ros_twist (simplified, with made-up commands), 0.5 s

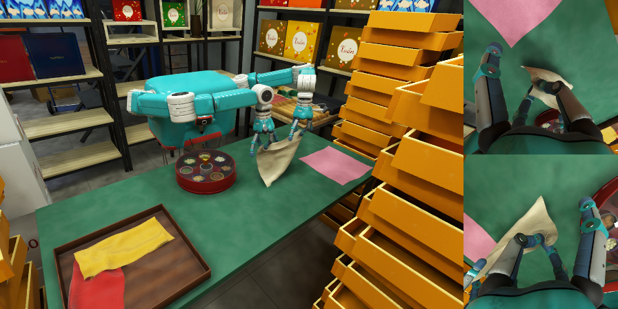R 487 68 159, 16 6 -99, -98 -12 -16, 0, tips 0 -2 121, 75 0 122, 0 9 121, -76 0 122. L 506 260 178, 11 0 -99, 99 10 11, 0, tips 0 0 122, 75 0 122, 0 -13 122, -75 0 122. Base. Camera 1097 -560 648, -68 52 -52, 59 81 4

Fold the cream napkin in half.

right_twist: {linear: {x: 0.060, y: 0.000, z: 0.074}, angular: {x: 0.05, y: -0.17, z: -0.02}}
right_gripper: {position: 0.000}
right_thumb: {thumb_x: 0.000, thumb_y: 0.000, thumb_z: 0.000}
right_index: {index_x: 0.000, index_y: 0.000, index_z: 0.000}
right_middle: {middle_x: 0.000, middle_y: 0.000, middle_z: 0.000}
right_ring: {ring_x: 0.000, ring_y: 0.000, ring_z: 0.000}
left_twist: {linear: {x: 0.055, y: 0.000, z: 0.057}, angular: {x: 0.01, y: -0.13, z: -0.03}}
left_gripper: {position: 0.000}
left_thumb: {thumb_x: 0.000, thumb_y: 0.000, thumb_z: 0.000}
left_index: {index_x: 0.000, index_y: 0.000, index_z: 0.000}
left_middle: {middle_x: 0.000, middle_y: 0.000, middle_z: 0.000}
left_ring: {ring_x: 0.000, ring_y: 0.000, ring_z: 0.000}
cmd_vel: {linear: {x: 0.000, y: 0.000}, angular: {z: 0.000}}
